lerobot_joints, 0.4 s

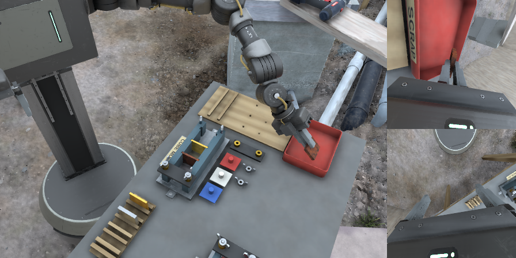R joints 142 20 -113 133 -53 33 -156, 362 -137 1138, 0 0 -100, 0 100 0, 110. L joints 88 56 -115 69 -27 -24 37, 703 615 912, 66 35 -66, 59 31 75, 9. Torso joints 745. Base. Camera 1036 -24 1716, -54 35 -76, 53 85 1
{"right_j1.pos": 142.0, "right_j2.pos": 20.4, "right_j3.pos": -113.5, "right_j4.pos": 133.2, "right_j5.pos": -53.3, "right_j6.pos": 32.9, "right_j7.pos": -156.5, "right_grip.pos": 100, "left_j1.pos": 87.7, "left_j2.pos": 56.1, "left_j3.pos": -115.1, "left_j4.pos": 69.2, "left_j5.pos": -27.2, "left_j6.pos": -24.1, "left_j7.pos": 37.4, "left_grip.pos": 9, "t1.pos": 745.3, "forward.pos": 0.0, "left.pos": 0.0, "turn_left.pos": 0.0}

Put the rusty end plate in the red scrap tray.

{"right_j1.pos": 142.1, "right_j2.pos": 20.5, "right_j3.pos": -113.4, "right_j4.pos": 133.3, "right_j5.pos": -53.3, "right_j6.pos": 32.9, "right_j7.pos": -156.4, "right_grip.pos": 100, "left_j1.pos": 83.5, "left_j2.pos": 54.9, "left_j3.pos": -115.1, "left_j4.pos": 66.5, "left_j5.pos": -22.7, "left_j6.pos": -23.5, "left_j7.pos": 36.7, "left_grip.pos": 0, "t1.pos": 745.4, "forward.pos": 0.1, "left.pos": 0.2, "turn_left.pos": 0.0}
